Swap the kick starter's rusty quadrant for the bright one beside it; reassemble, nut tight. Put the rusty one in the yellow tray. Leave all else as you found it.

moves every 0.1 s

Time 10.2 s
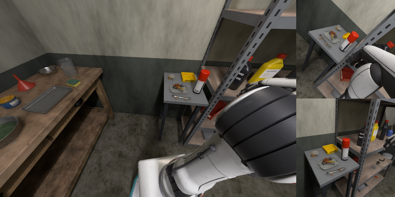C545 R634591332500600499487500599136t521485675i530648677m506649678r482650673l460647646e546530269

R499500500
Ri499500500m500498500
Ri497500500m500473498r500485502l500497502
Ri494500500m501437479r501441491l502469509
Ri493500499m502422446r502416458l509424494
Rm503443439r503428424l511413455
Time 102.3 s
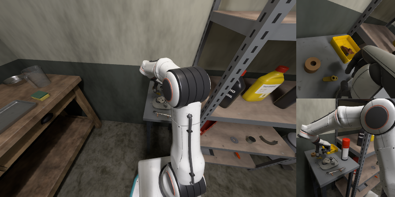C545 R530641416500600499593501537010t524544654i525589657m509562605r486557594l470555584e528540306

R495502509t500501499i500498499
R499500504t500500501i500499500
Rt500499500i500498500
R501499499500500500500t501503499i501496499m500500497r500501497l501501498
Rt500501500i500499500m499500500r499500500l501500500
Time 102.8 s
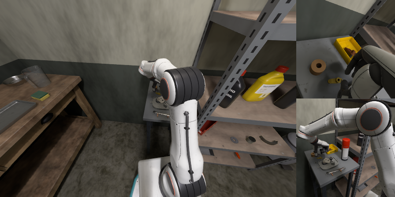C545 R529642419500600500592500538007t524545654i525586656m509562605r486557593l470555584e527541308

Rt500501500m500500501
R500503501r500500502
R500509504r500500501l500500501
R500514505
R500515503
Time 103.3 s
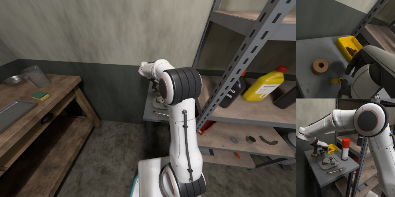C545 R529645420500600500592500538006t525546654i525587657m509561605r486557594l470555585e527543311

R500513500
R500509499
R501506499
hold
hold
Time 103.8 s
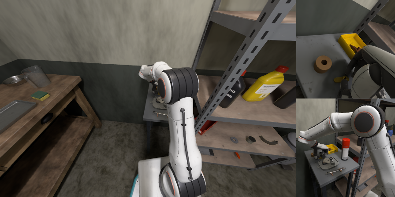C545 R529650421500600500592500538006t525546654i525587657m509561605r486557594l470555585e526544312

hold
Rt500505500i501495500
hold
Ri501495500
Rt500503500i500495500
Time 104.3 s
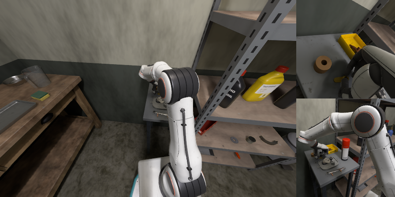C545 R529650421500600500592500538000t525550655i526582657m509562605r486557594l470555585e526544312

Rt500500499i500498499
Rt500503498i500496497m500500497r500501497l500501497
Rt501506497i501494496m500499495r500500496l501500496
Rr500500496l501501496
R500497499t501508497i501493497m500500495r500500496l501501496
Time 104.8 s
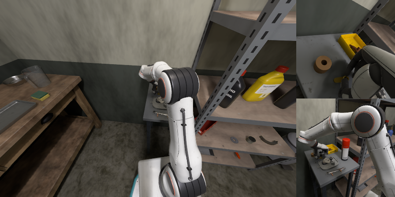C545 R529650421500600500592500538000t524550654i526582656m509561601r486557590l470556581e526544312

R500495499m500500495r500500496l501501496
R501491499i501492497r500501496
R501487499m500500496r500501496l500501497
R501485499m500500496r500501496l500501497
R500486499
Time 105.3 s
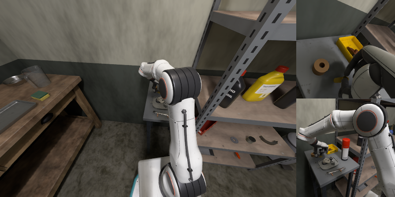C545 R529645421500600500592500538000t524550655i526582657m509561594r486558584l470558576e527543311

R500489499m500501496r500501496l500501497
hold
hold
Rm500502498r499502498l500501499
hold
R501494498
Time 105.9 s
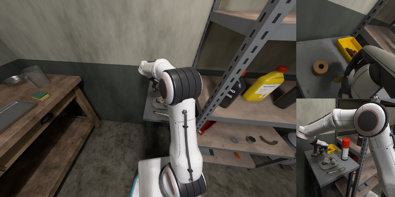C545 R529643421500600500592500538001t524550655i526582657m509564589r486560580l469560572e527543310

R502485495500501500500
R505481484500503500500
R508483469500506500500
R510486459500508500500
R510487454500509500500
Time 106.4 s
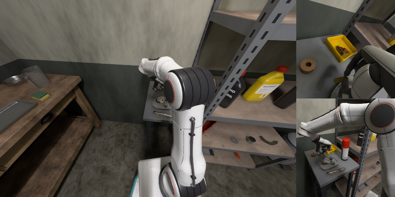C545 R531635409500600501595500531001t524550655i526582657m509564589r486560579l469560572e529537300

R511488452499509500500
R512487452499509500500
R511490456498509500500
R509495461498508500500
R507503473498505499500
